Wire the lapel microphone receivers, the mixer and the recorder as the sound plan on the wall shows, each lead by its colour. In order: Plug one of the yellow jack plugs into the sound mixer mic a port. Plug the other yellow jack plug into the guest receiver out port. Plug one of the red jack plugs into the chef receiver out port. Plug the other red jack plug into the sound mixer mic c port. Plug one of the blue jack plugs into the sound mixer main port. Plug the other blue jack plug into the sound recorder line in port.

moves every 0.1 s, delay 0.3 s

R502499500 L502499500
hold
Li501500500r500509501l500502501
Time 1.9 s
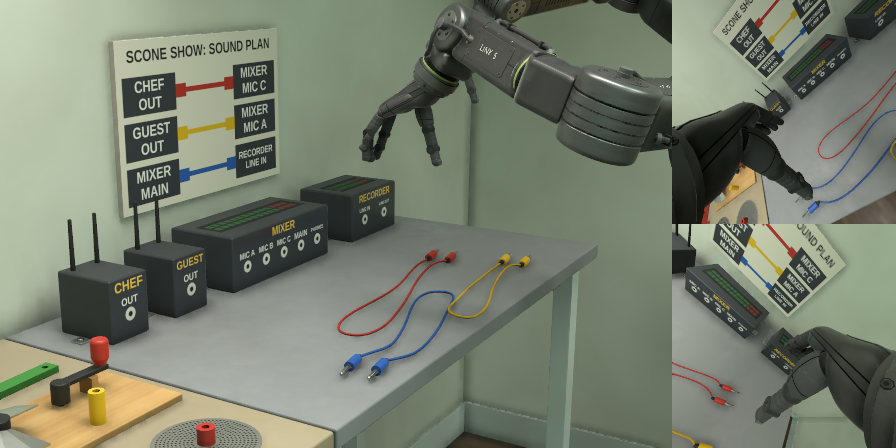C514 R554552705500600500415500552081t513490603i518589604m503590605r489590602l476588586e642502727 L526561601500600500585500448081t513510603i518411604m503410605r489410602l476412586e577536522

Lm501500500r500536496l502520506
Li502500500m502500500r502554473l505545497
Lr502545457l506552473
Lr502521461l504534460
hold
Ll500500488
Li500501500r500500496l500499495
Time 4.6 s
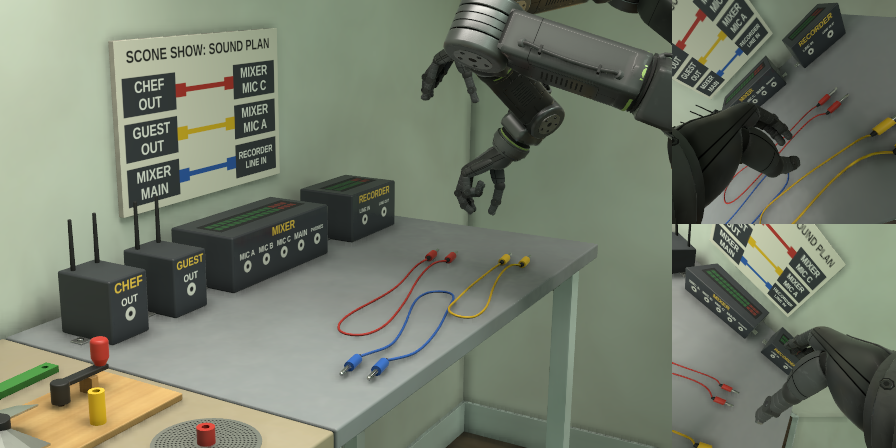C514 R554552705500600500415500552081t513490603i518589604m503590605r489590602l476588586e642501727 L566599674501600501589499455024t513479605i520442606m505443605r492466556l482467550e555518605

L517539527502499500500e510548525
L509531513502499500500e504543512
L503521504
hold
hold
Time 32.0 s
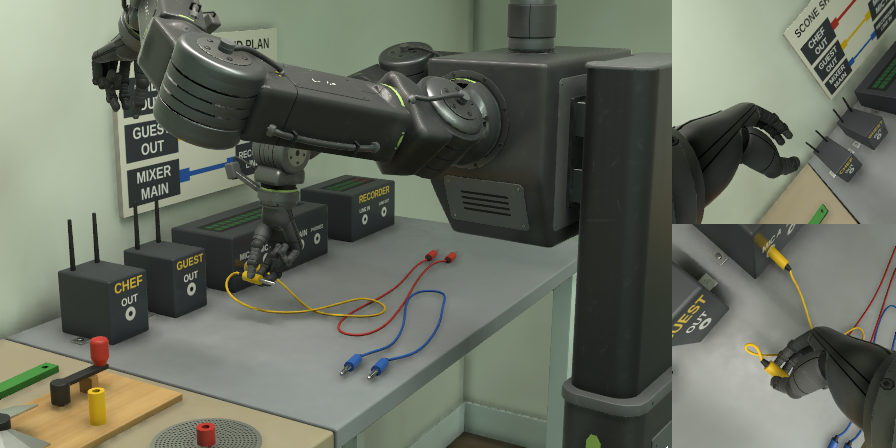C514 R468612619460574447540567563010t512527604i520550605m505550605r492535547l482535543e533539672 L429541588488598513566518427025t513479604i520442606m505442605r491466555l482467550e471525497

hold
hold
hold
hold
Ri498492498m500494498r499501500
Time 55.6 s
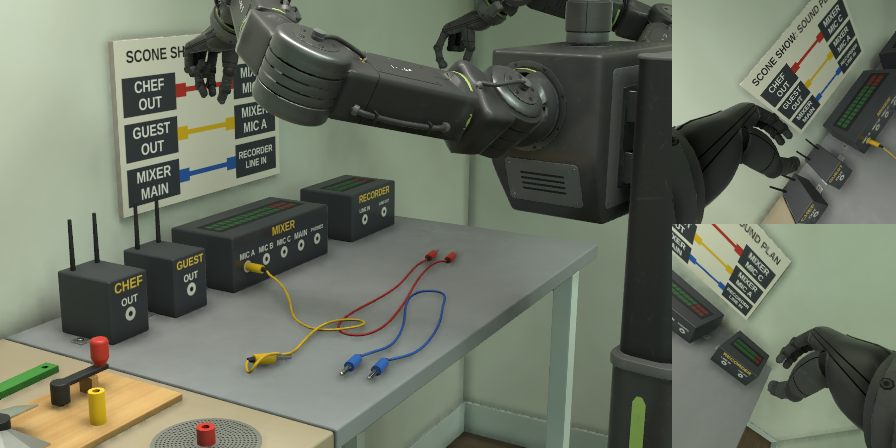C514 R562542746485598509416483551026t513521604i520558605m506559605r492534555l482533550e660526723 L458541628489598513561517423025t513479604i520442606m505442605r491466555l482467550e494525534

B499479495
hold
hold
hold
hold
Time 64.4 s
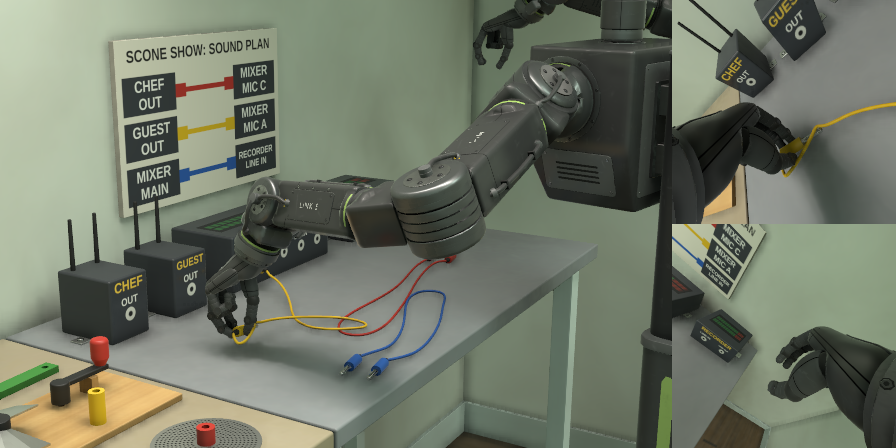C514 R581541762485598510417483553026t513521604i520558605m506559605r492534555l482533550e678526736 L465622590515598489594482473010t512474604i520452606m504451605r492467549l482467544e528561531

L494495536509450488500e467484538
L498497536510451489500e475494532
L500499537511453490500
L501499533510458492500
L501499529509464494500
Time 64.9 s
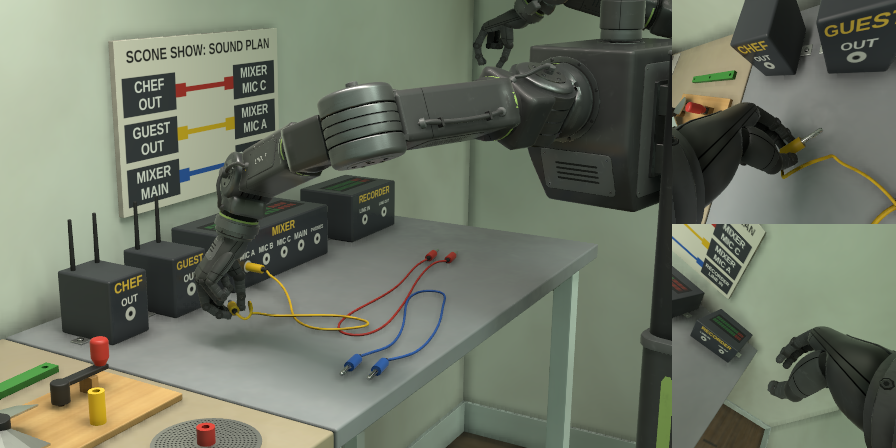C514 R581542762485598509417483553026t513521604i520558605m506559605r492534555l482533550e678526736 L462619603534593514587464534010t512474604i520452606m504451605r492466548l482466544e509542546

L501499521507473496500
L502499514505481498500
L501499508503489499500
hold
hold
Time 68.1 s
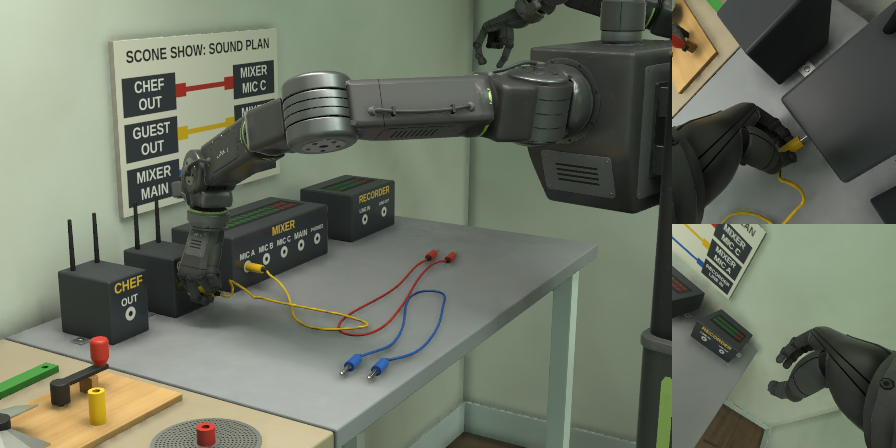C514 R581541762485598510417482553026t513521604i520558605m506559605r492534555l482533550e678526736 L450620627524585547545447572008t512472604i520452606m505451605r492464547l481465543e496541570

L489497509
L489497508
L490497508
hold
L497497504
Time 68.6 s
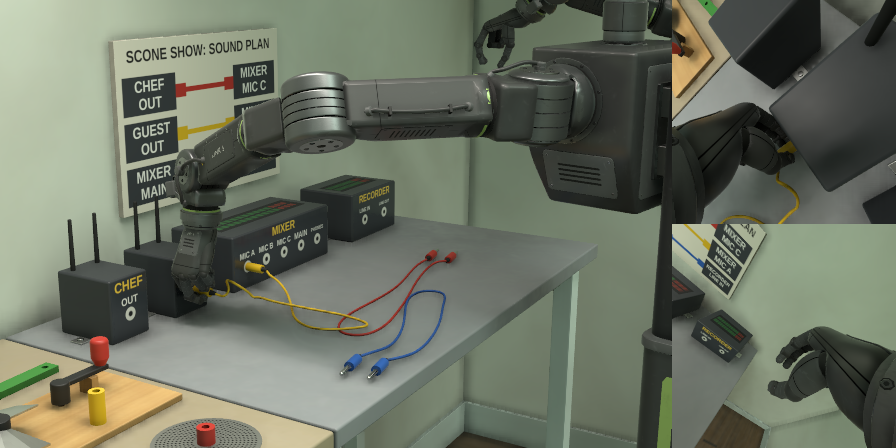C514 R581541761485598510417482553026t513521604i520558605m506559605r492533555l482533550e678526736 L447621629525585547545447572008t509472604i520451606m505451605r492464547l481465543e495542575

L499497502
L501498500
L503498499
L504498497
L504498498
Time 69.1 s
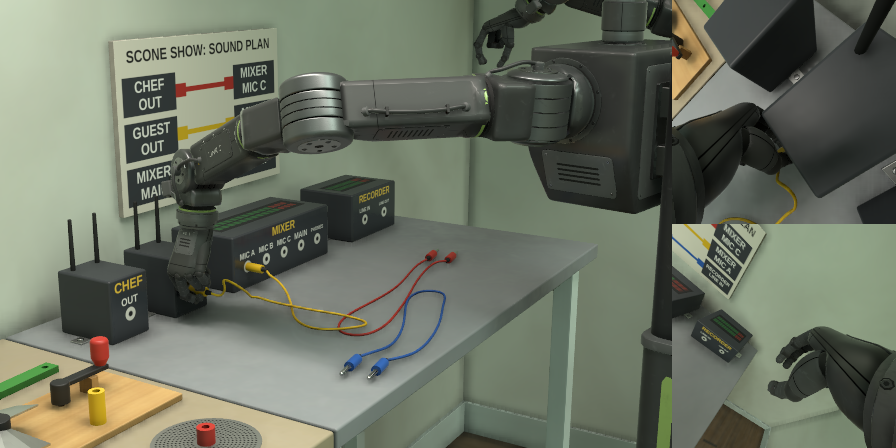C514 R581541762485598510417482553026t513521604i520558605m506559605r492533555l482533550e678526736 L445621630525585547545447572008t509472604i520451606m505451605r492464547l481465543e495542576

L504498498
hold
hold
hold
L502498499t502479491i497512495m499510495
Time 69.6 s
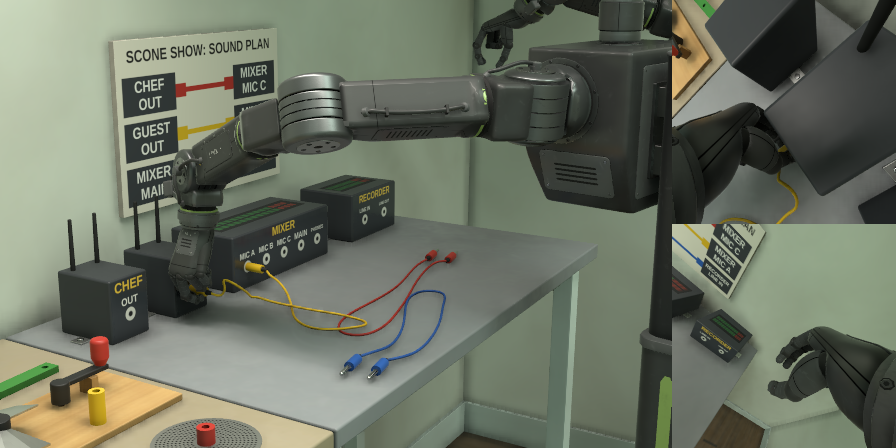C514 R581542762485598509417483553026t513521604i520558605m506559605r492534555l482533550e678526736 L446621630524585547546447572008t511472604i521451606m506451605r492464547l481465543e495542574

Lt499500500i500501500m500501500
Lt500501500i500499500m500499500
Lt500501500i500499500m500499500
Lt500501499i499499499m500498499
L501498498t500502499i499498499m500498499
L502492494t500507500i500491499m499492499r500501503l500501503e502494496
L505484487500501500500t501506501i499492499m499494500
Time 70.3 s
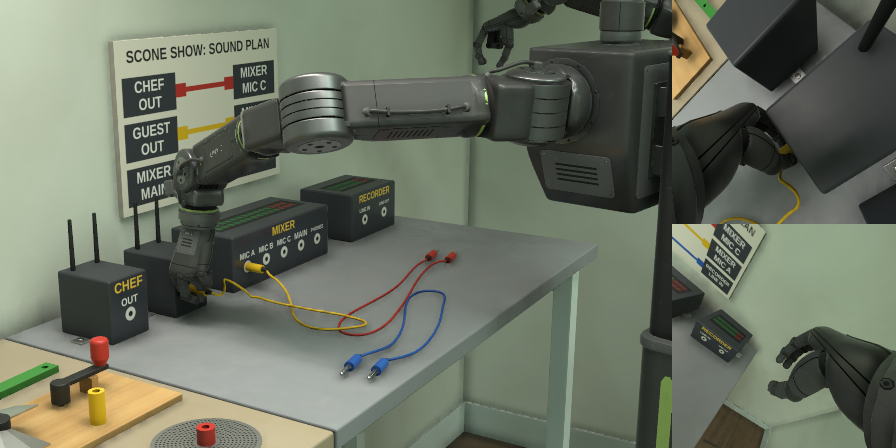C514 R581541762485598509417483553026t513521604i520558605m506559605r492533555l482533550e678526736 L446620629524585547546447571013t511474604i521449607m506449606r492464547l481465543e495542574

L517474478498508501500t501503501i499495500r500502506l501501505
L530468473496518503500i499500500l501501502
L545471487495527504500r500500503
L556478509494534505500r500500502l500500501
L562487533493535506500e501492499
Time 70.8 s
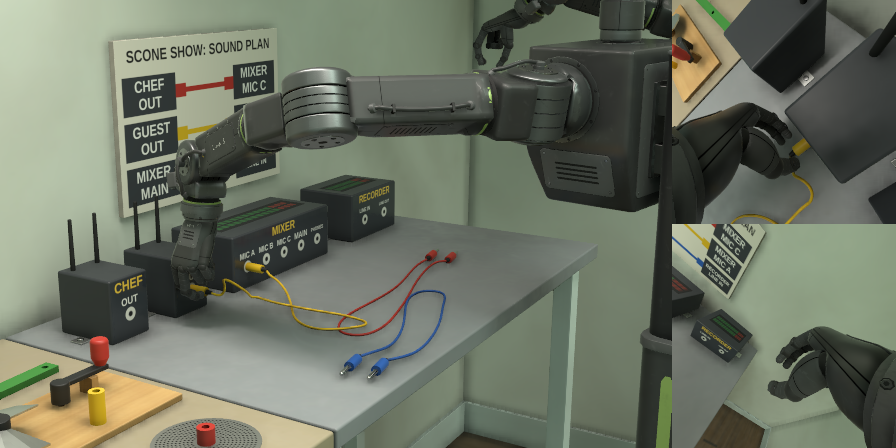C514 R581542762485598509417483553026t513521604i520558605m506559605r492533555l482533550e678526736 L449615625525585545549448570026t512480604i520441605m505442605r492466551l482466547e497540570

L563493549494535507500r500500502
L563497558495531507500l500500501
L563499561495528507500l500500501
L564499563496526508500l500501502e483490555
L564500564497525508500l500500501e485483566
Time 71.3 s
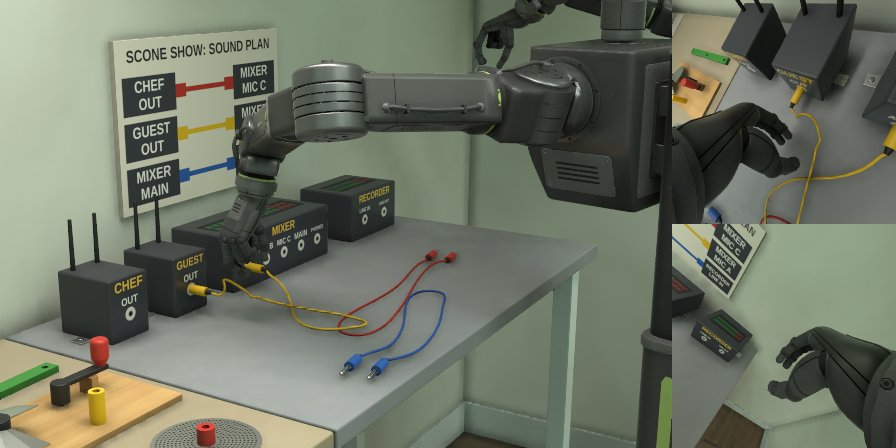C514 R581541762485598509417483553026t513521604i520558605m506559605r492533555l482533550e678526736 L470609631533591525579459546025t512479604i520442605m505442605r492466555l482467548e500537561

L564500564498524508500e489480574
L564500564499524508500l501500501e496476583
L564500563499524508500e504475588
L564500562500524509500e513475591
L564500562500524509500e522479592
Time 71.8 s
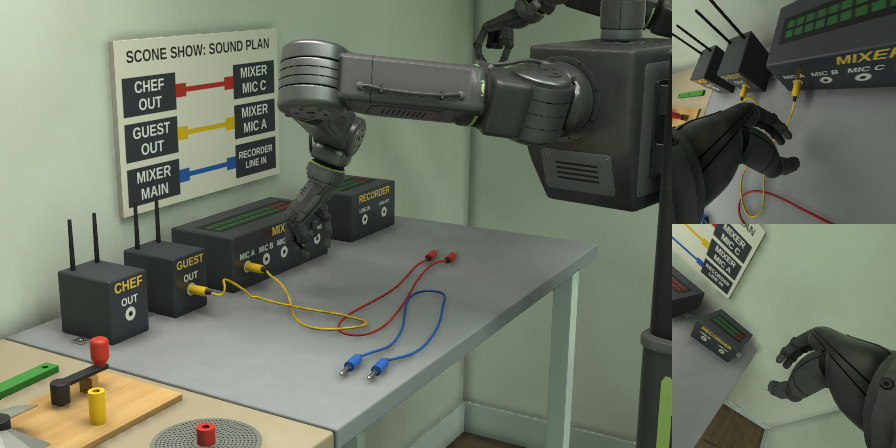C514 R581542762485598509417483553026t513521604i520558605m506559605r492533555l482533550e678526736 L495609655528595509594470518025t512479604i520442605m505442605r492466555l482467549e494532583

L564501562501524509500e529484588
L563501562501523509500e539484586
L563501561502522509500e544491580
L562503561503519509500e547499573
L560507558503516509500
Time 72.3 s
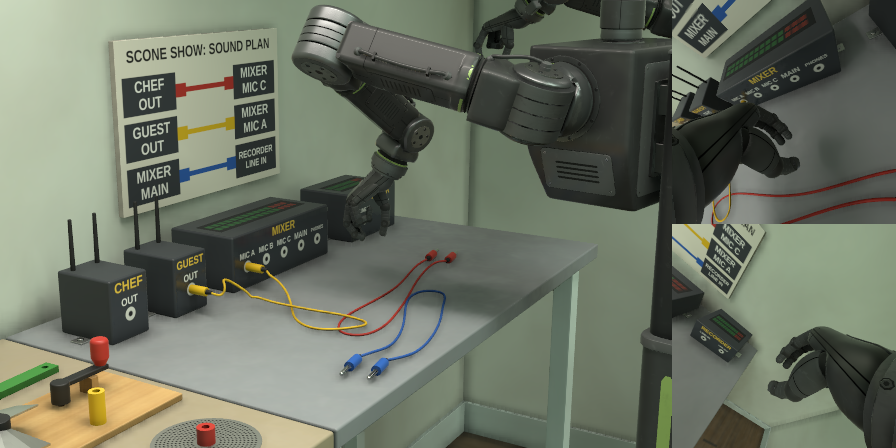C514 R581542762485598509417483553026t513521604i520558605m506559605r492533555l482533550e678526736 L519609680518598501598483487025t512479604i520442605m505442605r492466555l483467550e500523618

L550516547503511508500e536528551
L537524534503508507500e524540536
L521525519503505505500e510543520
L510522508503503504500e504534510
L503514501e499522503
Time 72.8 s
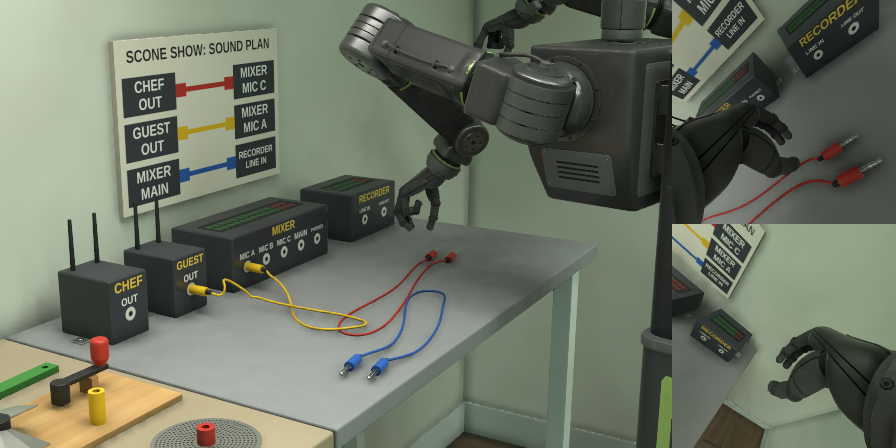C514 R582542762485598509417483553026t513521604i520558605m506559605r492534555l482533550e678526736 L542613702505600500593495464025t512479604i520442605m505442605r492466555l483467550e518523646

L501508499
hold
hold
hold
hold
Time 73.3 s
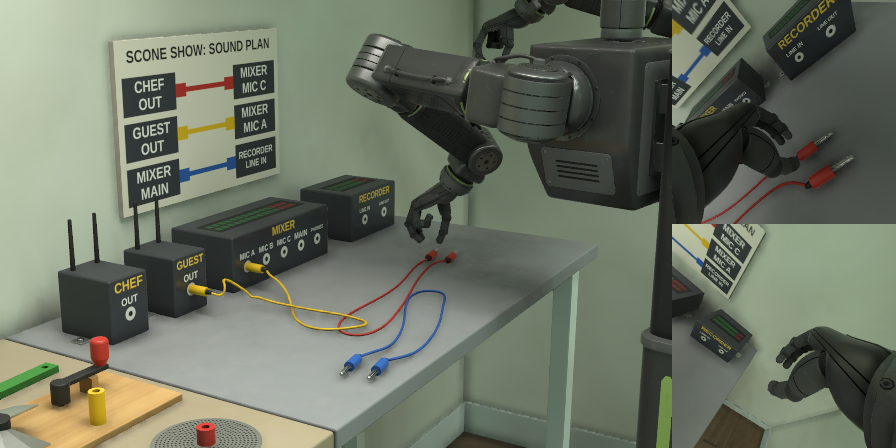C514 R581541762485598509417483553026t513521604i520558605m506559605r492533555l482533550e678525736 L546620706501600503592500461025t512479604i520442605m505442605r492466555l483467550e520535651

hold
hold
L499499498
hold
hold
L499500498
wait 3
L501502500
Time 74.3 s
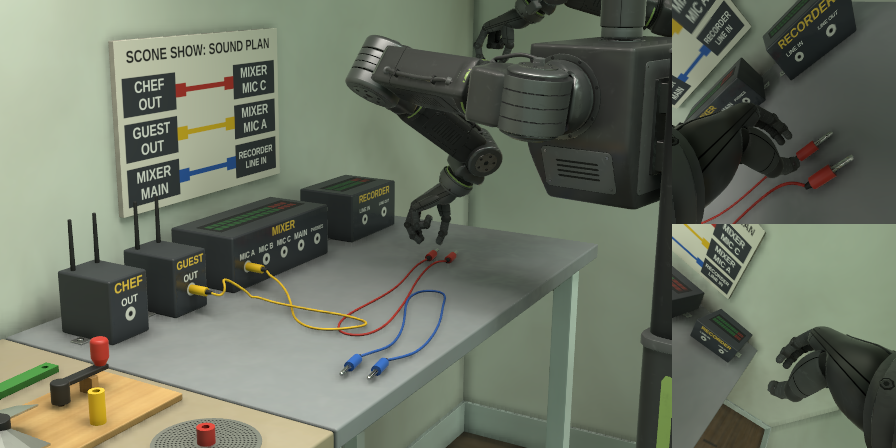C514 R581542762485598509417483553026t513521604i520558605m506559605r492533555l482533550e678525736 L545620705501600503592500461025t512479604i520442605m505442605r492466555l483467550e520536651

L501506502e499512500
L502512504501499500500e500520501
L501517504e501523502
Re498503501 L501518503e502522502
L501517501e502519501
L500512500e500514500
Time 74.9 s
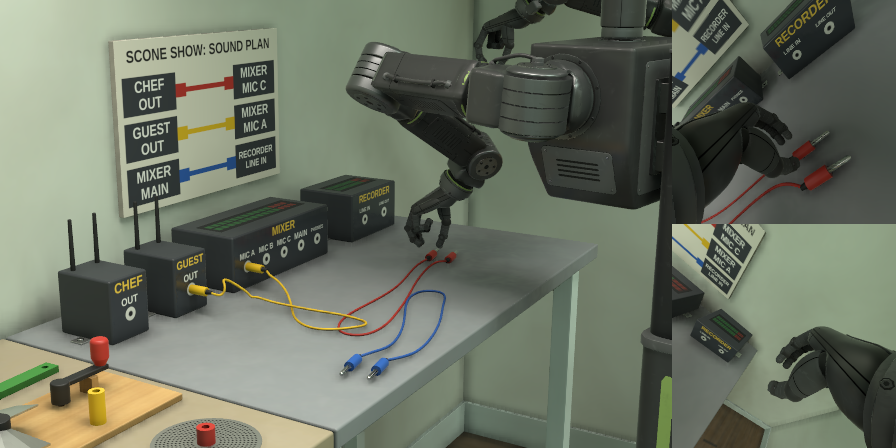C514 R581542762485598509417483553026t513521604i520558605m506559605r492534555l482533550e678525736 L546622706501600503592500462025t512479604i520442605m505442605r492466555l483467550e520538651

L500509498
L500505498
hold
Lt501500500
hold
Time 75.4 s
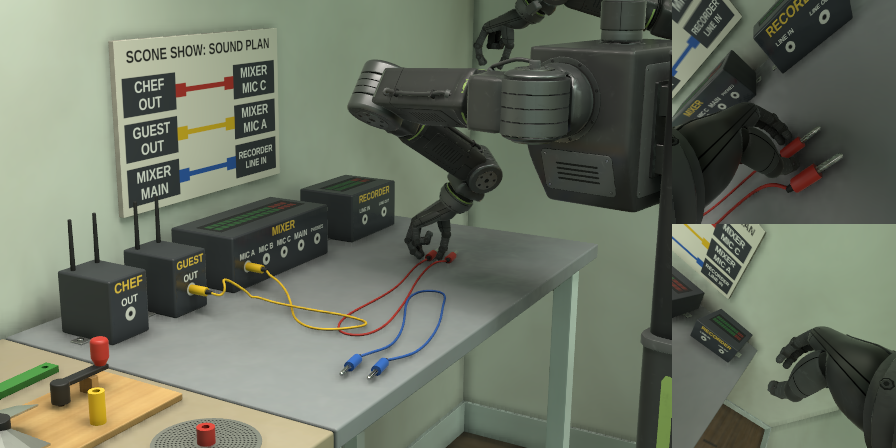C514 R581542762485598509417482553026t513521604i520558605m506559605r492534555l482533550e678526736 L546628707501600503592500462025t512479604i520442605m505442605r492466555l483467550e520545652

hold
Lt500495500i500505500m500504500
hold
Li500505500m500505500
Lt500495500i500505500m500505500
L500500499t500495500i500505500m500505500
Lt500495500i500505500m500505500
Lt500499500i500501500m500505500
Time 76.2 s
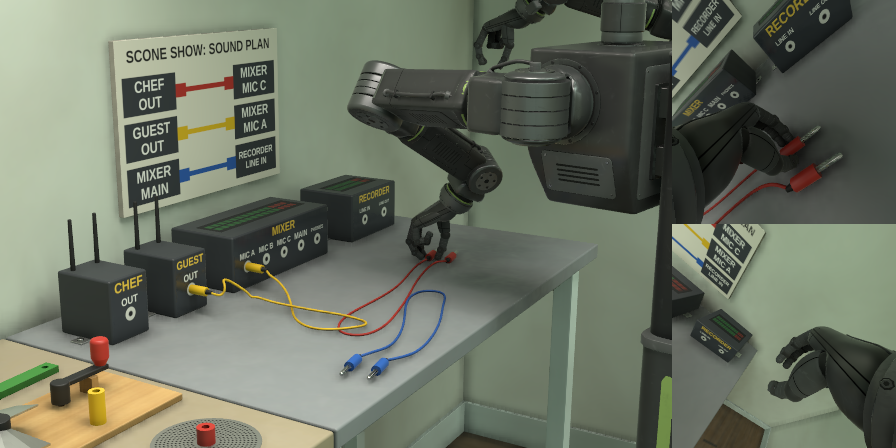C514 R581542762485598509417483553026t513521604i520558605m506559605r492534555l482533550e678526736 L546628707501600504592500462017t512476605i520447605m505446605r492466555l483467550e520546652

Lt501494498i500503499m500501499l500500499
Lt501488496i499505498m500503498r500500498l500500498
Lt502482494i499507497m499505497
L500495498i499507497r500500497l500500498
L500486498i499508497m499507497l501500498e499488500
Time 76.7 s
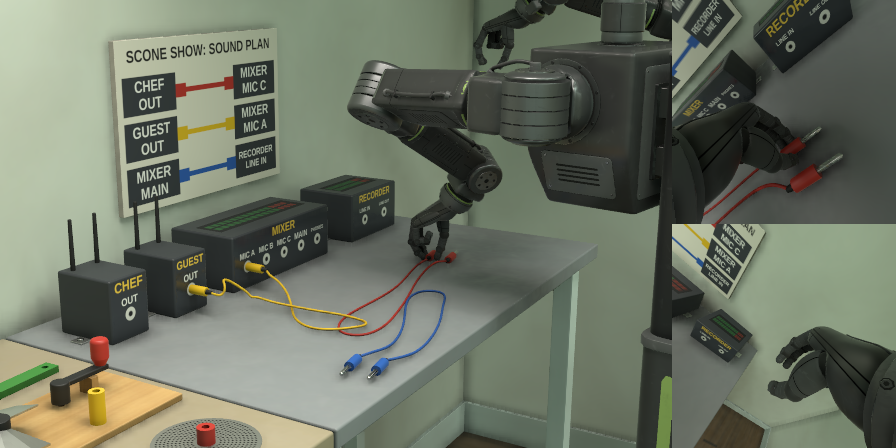C514 R581542762485598509417483553026t513521604i520558605m506559605r492533555l482533550e678526736 L546628707501600504592500462012t512475605i520450606m505451606r492466555l483467550e520546651

L493473491500500499500m500507497r500500498e495469495
L481462477499500498500r499500498l500500498e490442485
L467460461498500496500e478437468
L455465446498500495500r500500498l500500498e467444449
L447475436497499494500e459461434
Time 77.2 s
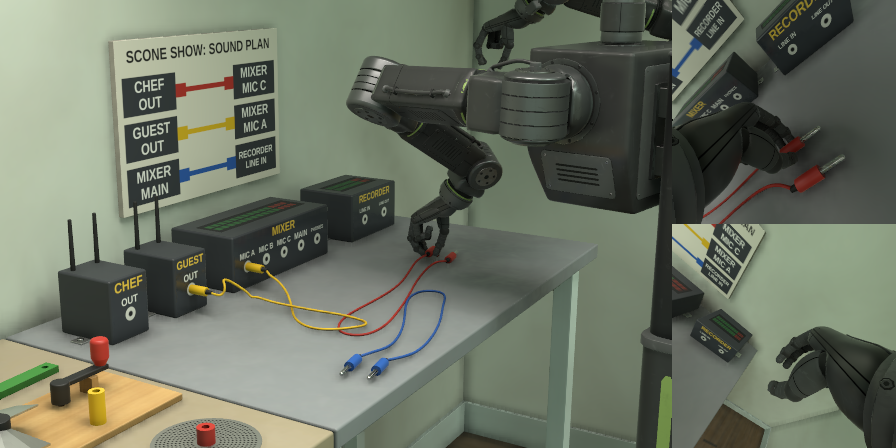C514 R581542762485598509417483553026t513521604i520558605m506559605r492533555l482533550e678526736 L546625707501600504592500462010t512473604i521451605m505450605r492466552l483467547e520542651

L443485431497498493500r500499498l500499498e456479422
L442492429497496493500
L442496429498494494500
L442498429498491494500r500499498l500499499e473505407
L443500429498490494500e480516402
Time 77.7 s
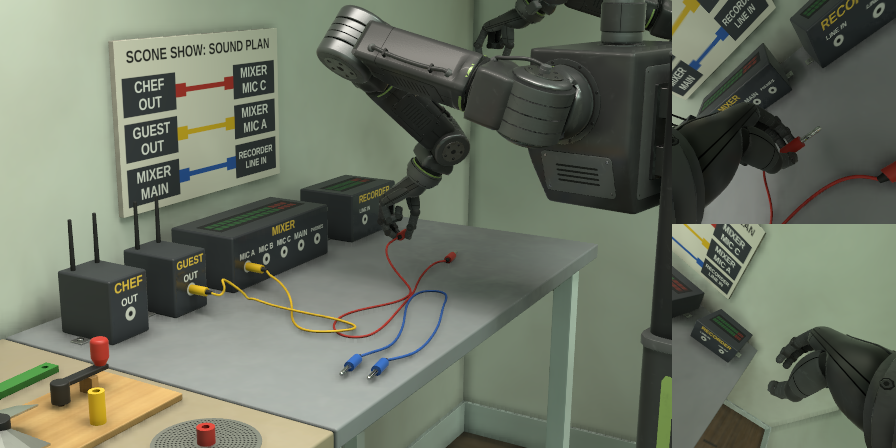C514 R581541762485598509417482553026t513521604i520558605m506559605r492533555l482533550e678526736 L529613688508600502592494462010t512473604i521451605m505450605r492466549l482467545e507523632

L442500429498489494500e488528394
L442501429498489494500e499536395
L441501428498488494500e510538399
L441501428498488495500e519533410
L442500428499488495500e526529421
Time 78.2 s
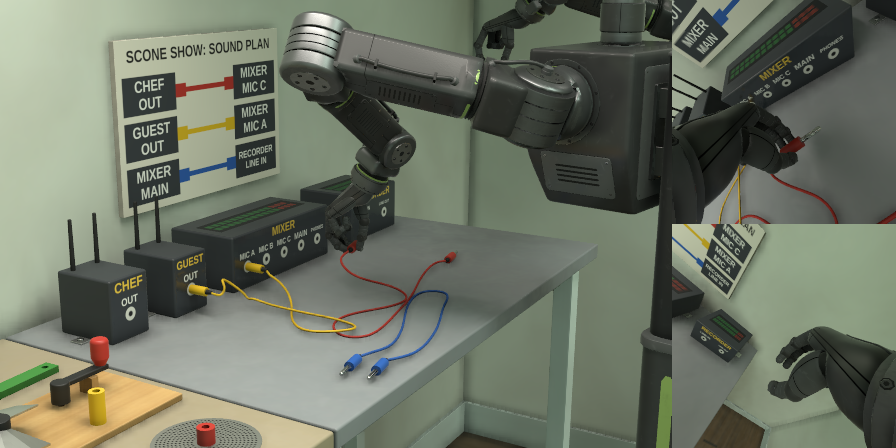C514 R581542762485598509417482553026t513521604i520558605m506559605r492534555l482533550e678527736 L506612662516599501595485472010t512473604i521451605m505450605r492465547l482465543e495526595

L442500428499489495500e529524432
L442500429499488494500
L442500429500488494500
L443501431500482495500
L446501433500473495500
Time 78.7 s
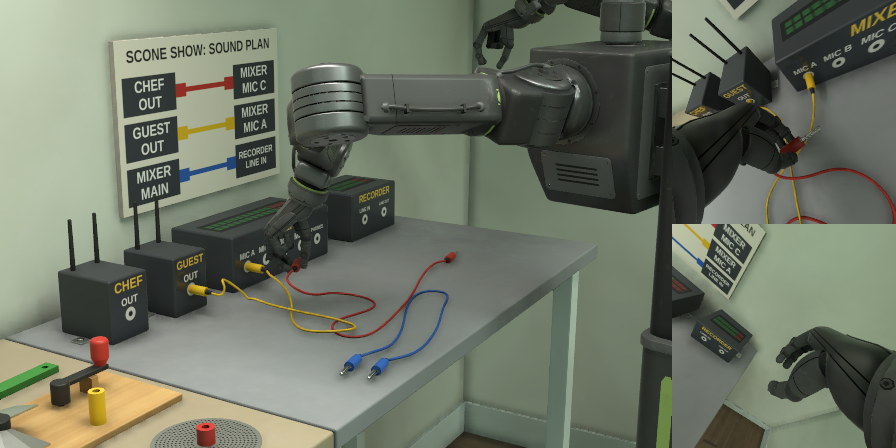C514 R581542762485598509417483553026t513521604i520558605m506559605r492533555l482533550e678527736 L482612635524597502596476488010t512473604i521451605m505450605r492465547l482465543e501539559

L450503437500464496500
L455504443501457496500
L461507450501453497500
L467510457501451497500
L473511465501453498500
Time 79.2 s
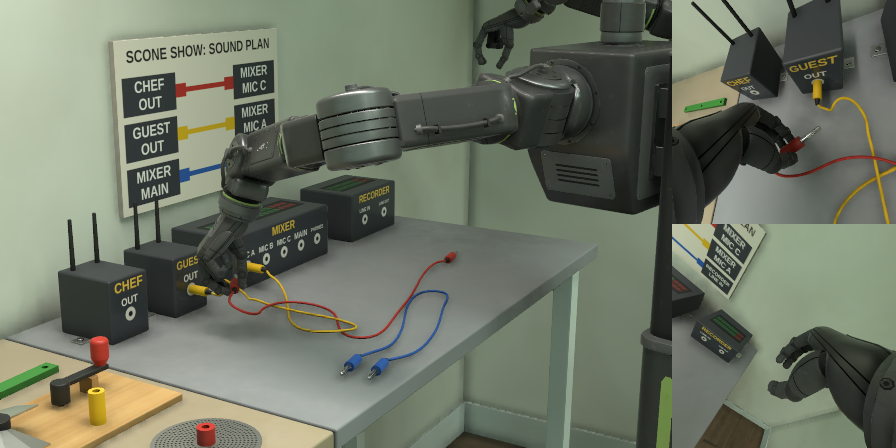C514 R581541762485598509417483553026t513521604i520558605m506559605r492533555l482533550e678527736 L459613609531595510594468514010t512473604i521451605m505450605r492465547l482465543e509543546

L479511472501458499500e490498512
L484509480501466499500e491498511
L490506486501476500500e493498509
L494503492500485500500e495499506
Le497499503
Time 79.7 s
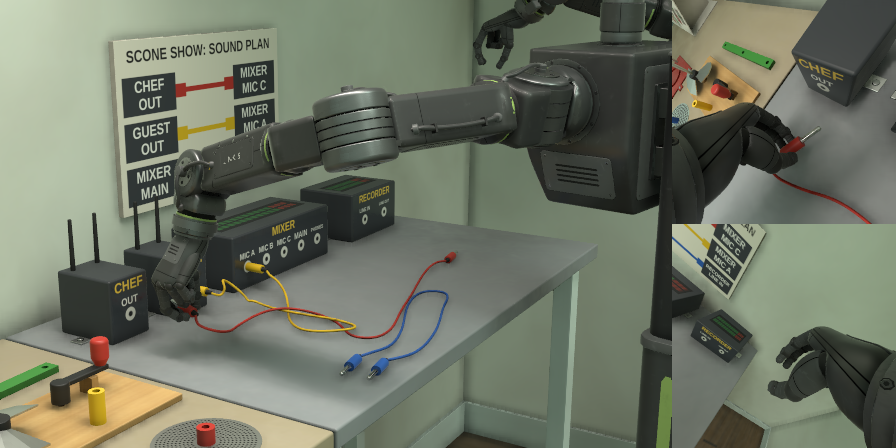C514 R581541762485598509417483553026t513521604i520558605m506559605r492533555l482533550e678526736 L446617592523593529566463565010t512473604i521451605m505450605r492465547l482465543e507544548

L499500498
hold
hold
L501499500500500501500
hold
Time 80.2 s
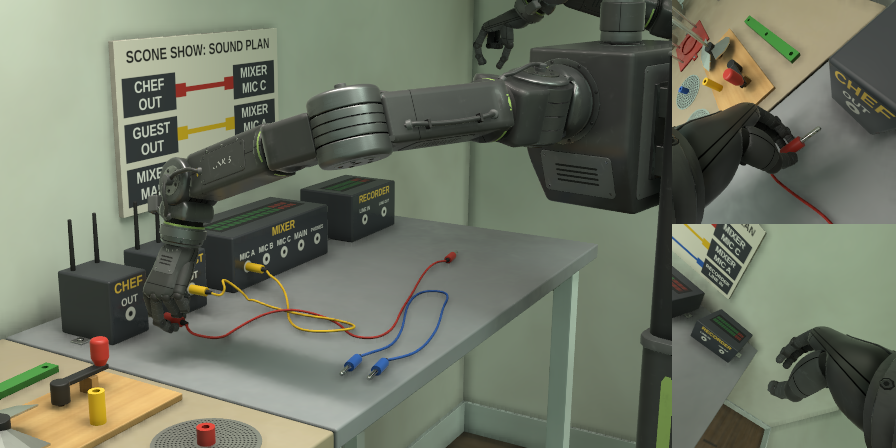C514 R581541762485598509417483553026t513521604i520558605m506559605r492533555l482533550e678526736 L442618589516592534550462578010t512473604i521451605m505450605r492465547l482465543e506543550

hold
hold
L499501502t503485495i498509497r500499500
L496503505500499500500
L490505510
L485506514
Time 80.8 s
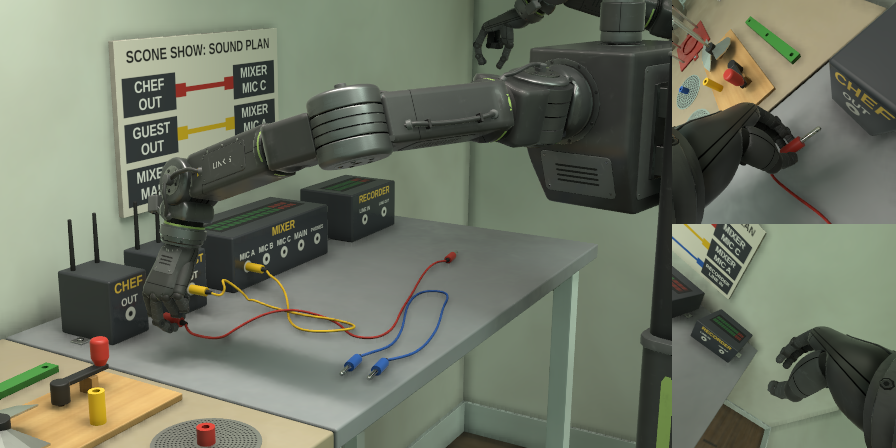C514 R581541762485598509417483553026t513521604i520558605m506559605r492533555l482533550e678526736 L442618589515593534550463578010t512473604i521451605m505450605r492465547l482465543e506543550

L482504515
L482503513
Re500500500 L486500509e489498521
L490500506
L493498504
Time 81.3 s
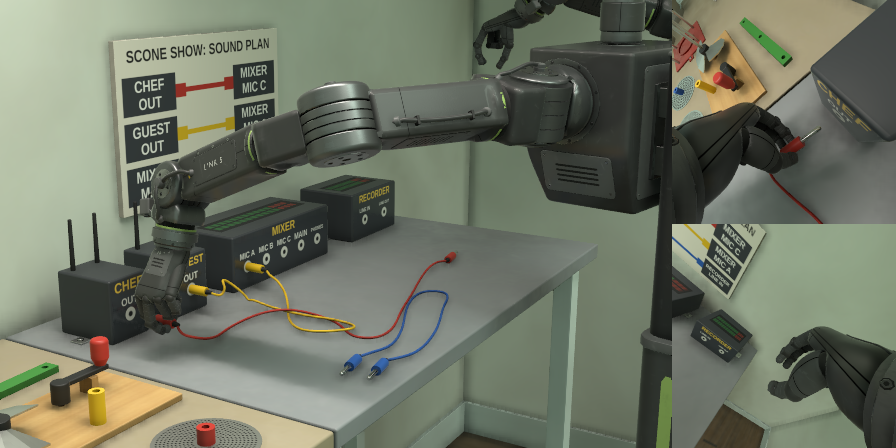C514 R581541762485598509417483553026t513521604i520558605m506559605r492533555l482533550e678526736 L438620593516593535549462578010t513473604i520451605m505450605r492464547l482465543e502543556

L495499503
L497499502
L498499502
L499499502
hold
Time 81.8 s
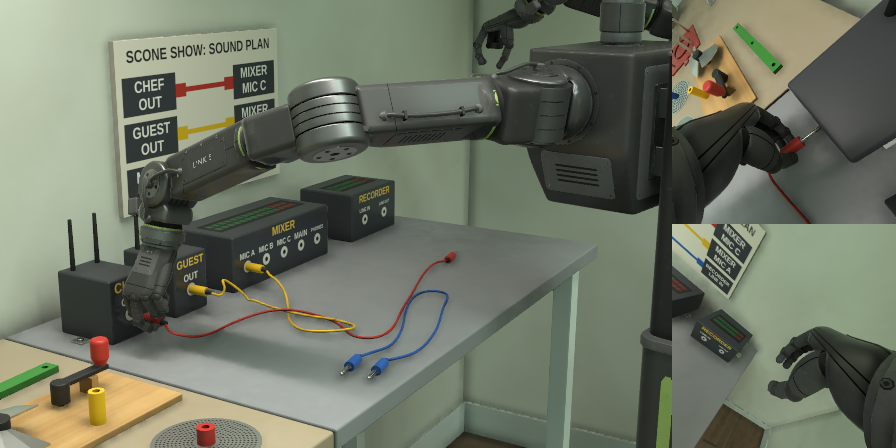C514 R581541762485598509417483553026t513521604i520558605m506559605r492533555l482533550e678526736 L433621596515593535549462578010t513473604i520451605m505450605r492464547l482465543e499543562

hold
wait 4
L502499500
hold
hold
hold
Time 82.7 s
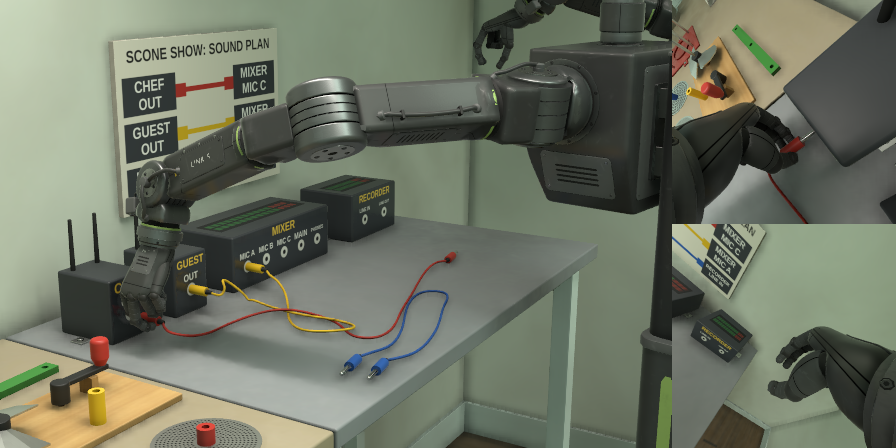C514 R581541762485598509417483553026t513521604i520558605m506559605r492533555l482533550e678526736 L433621596515593534549463578010t513473604i520451605m505450605r492464547l482465543e499543563

hold
L500498501t503475489i497514494m499511494
L499498503t505463480i496520491m499517490
L497497505t506461477i495521489m499519489
L495497506i496522489
L493498507
L492498508500501500500
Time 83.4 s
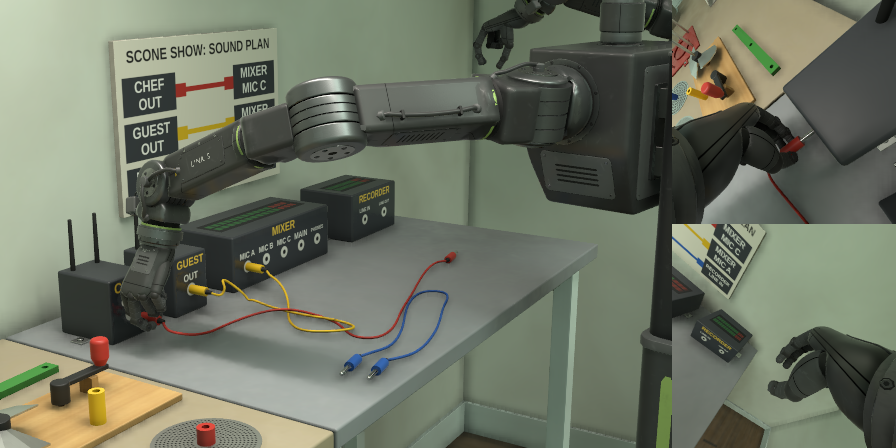C514 R581541762485598509417483553026t513521604i520558605m506559605r492533555l482533550e678526736 L433621597515593535549463578009t513472604i520451605m505451604r492464547l482465543e499543564

L490498508
L489498509
L489499509
L490498509
L490498509
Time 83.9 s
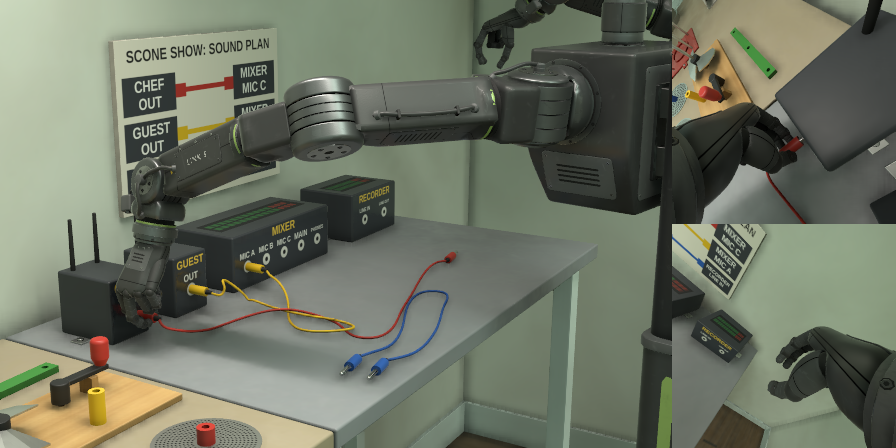C514 R581541762485598510417482553026t513521604i520558605m506559605r492533555l482533550e678526736 L430620598516593534549463579008t512472604i519451605m504451605r492464547l482465543e497543568

L492499508
hold
L497498505
L499498503
L501498501
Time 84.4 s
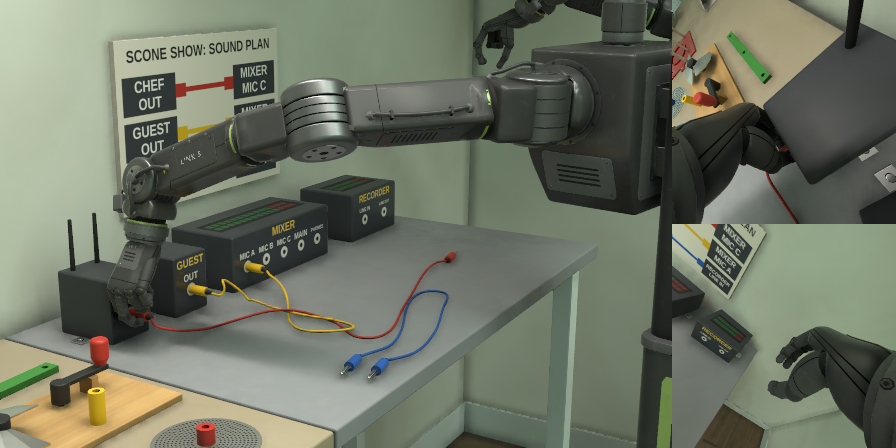C514 R581541762485598510417483553026t513521604i520558605m506559605r492533555l482533550e678526736 L427620600516593534549463578008t511472604i519451605m504451605r492464547l482465543e496544572

L503498500
L504499499
L504499499
L504499499
hold
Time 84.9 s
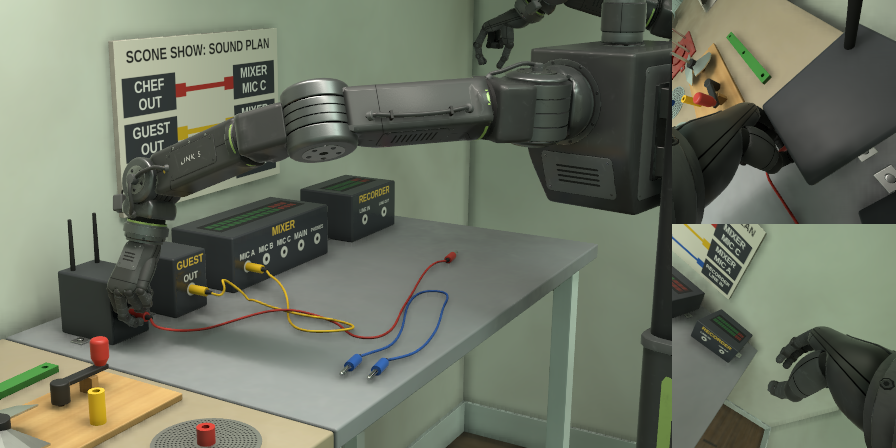C514 R581541762485598510417483553026t513521604i520558605m506559605r492533555l482533550e678526736 L427620600516593534550463578008t512472604i519451605m504451605r492464547l482465543e496544572

hold
Lt505463478
hold
Lt503471486i497517492m500515492
L502499500t501489497i499506498m500505498
L502499500t500501500i501500500m500499500
Li502499500m500499500
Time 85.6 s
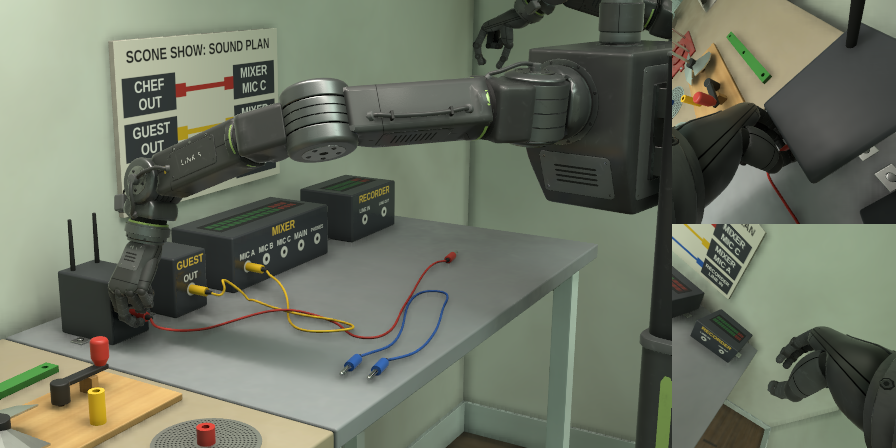C514 R581541762485598509417483553026t513521604i520558605m506559605r492534555l482533550e678527736 L427620600516593534550463578008t513472604i519451605m504451605r492464547l482465543e496544570

Lt500501500i501498500m500498500
Lt500502500i501498500m500498500
L501498499t500505500i501495500m500495500r500501501l500500501
L503491495t500506500i501494500m500493500r500500503l500501503
L506483489500502500500m501495500r500502505
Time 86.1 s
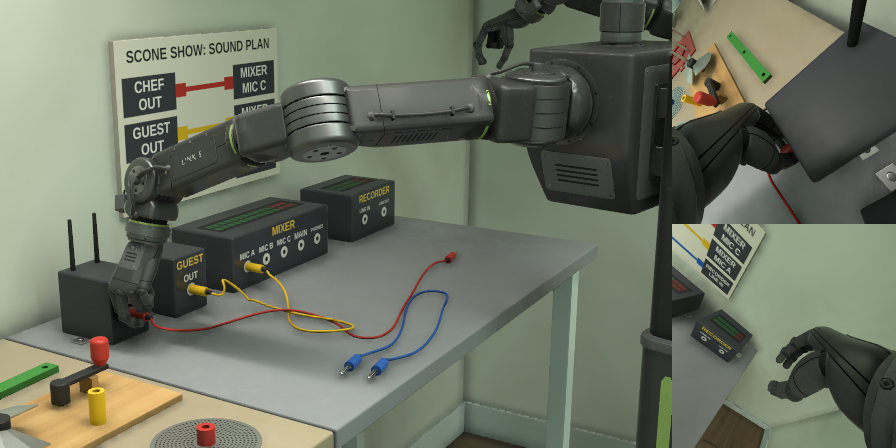C514 R581541762485598509417483553026t513521604i520558605m506559605r492533555l482533550e678527736 L428620600516593534550463578013t513474604i518448606m504448605r492464547l482465543e496544570

L514474482500513500500t500502500m501498500r500501503l501501505
L523470477500526500500r500502503
L532473482500539500500r500501503l500501503
L539480493500547500500
L545487510500550500500l500500501
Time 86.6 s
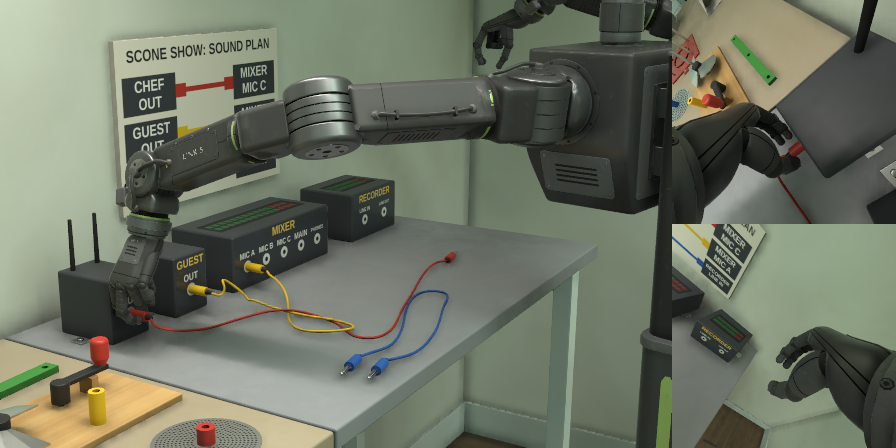C514 R581542762485598509417483553026t513521604i520558605m506559605r492533555l482533550e678527736 L429616598517593534552463577025t513480605i520442606m505442605r492465551l482466546e498542566

L550492526500549500500r500500501
L555495542500543501500r500500501
L559497552499536502500
L563499560499526503500
Re500501500 L565499563500519504500e492494510
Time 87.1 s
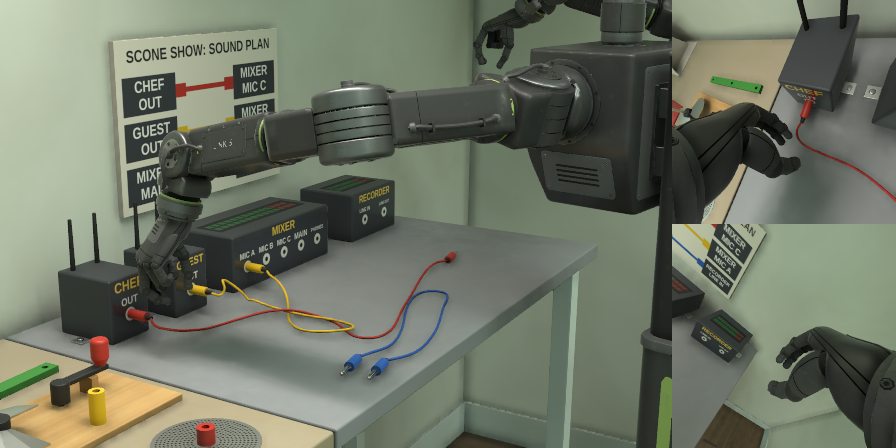C514 R581541762485598509417483553026t513521604i520558605m506559605r492533555l482533550e678526736 L444609596532593518586463535025t513480605i520442606m505442605r492466554l482467550e508542548

L566500565500514504500
L567499566501512504500
L567500565501511504500
L568500566501511504500
L568501566501511504500e471485560
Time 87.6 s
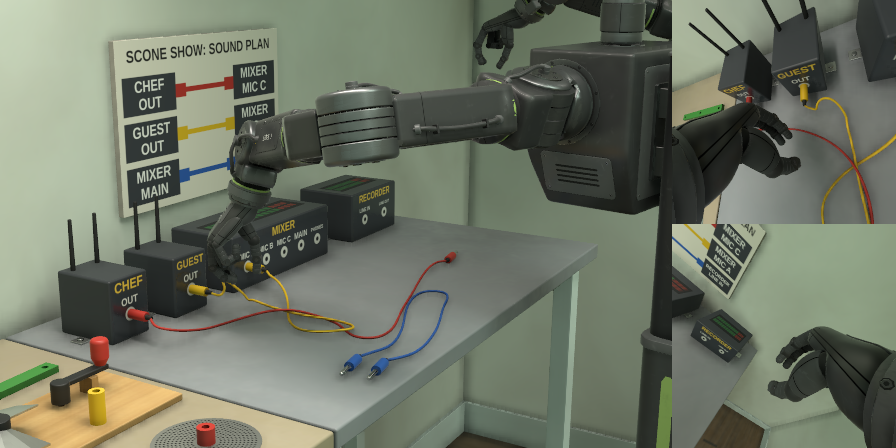C514 R581541762485598509417483553026t513521604i520558605m506559605r492533555l482533550e678527736 L468608617531595505595469502025t513480605i520442606m505442605r492466555l482467550e508542548

L568501566501511505500e472486573
L568501565501511505500e476484584
L568501565501511505500e482479593
L568500565501511504500e493469604
L567500565502511504500e507464611
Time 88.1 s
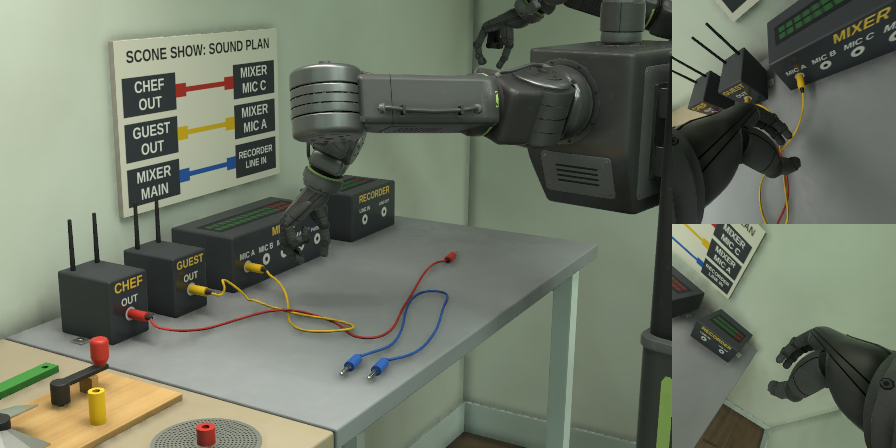C514 R581541762485598510417483553026t513521604i520558605m506559605r492533555l482533550e678526736 L494608643525597501596475487025t513480605i520442606m505442605r492466555l482467550e498537567

L566500564502511505500e521464612
L566501564502511505500e534468609
L566501564502511505500e544478602
L566501563502510505500e549490591
L566503562503507506500e552503582
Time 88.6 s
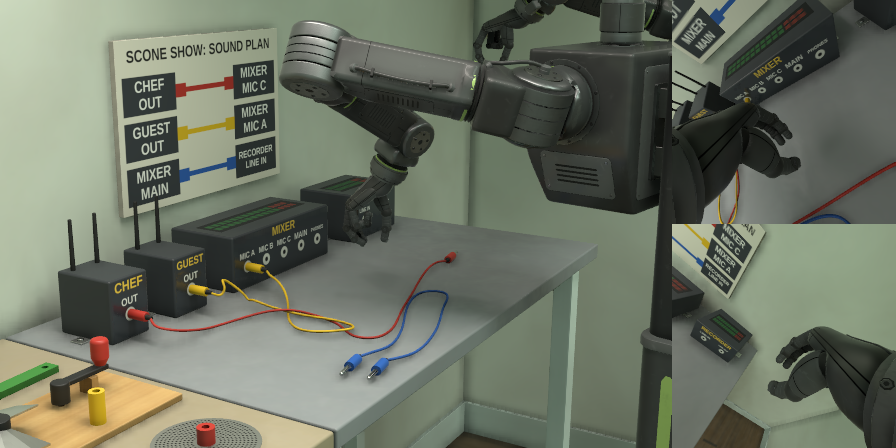C514 R581542762485598509417483553026t513521604i520558605m506559605r492533555l482533550e678527736 L519609668518598499595482473025t513480605i520442606m505442605r492466555l482467550e496526607

L563506559503504507500e550521572
L553515548504502508500e542534558
L540523535504501507500e535536544
L524526520504500506500
L512523509503500504500
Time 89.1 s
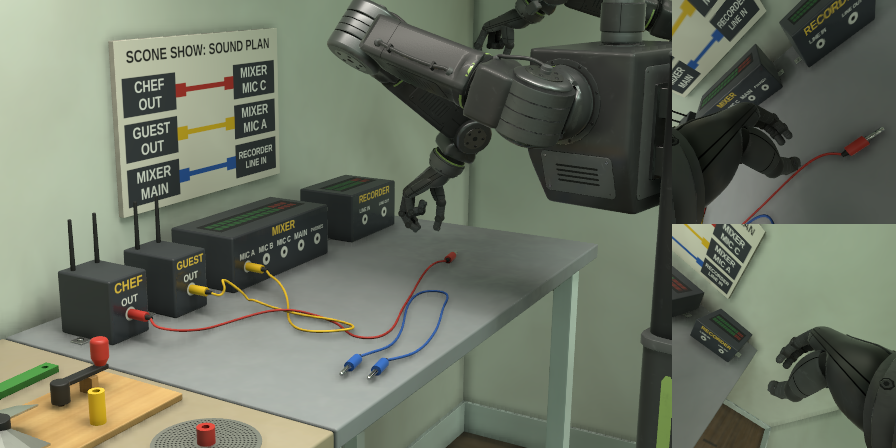C514 R581542762485598509417483553026t513521604i520558605m506559605r492533555l482533550e678527736 L545610693510600499592491461025t513480605i520442606m505442605r492466555l482467550e515522643

L504515502
hold
L500503499
hold
hold
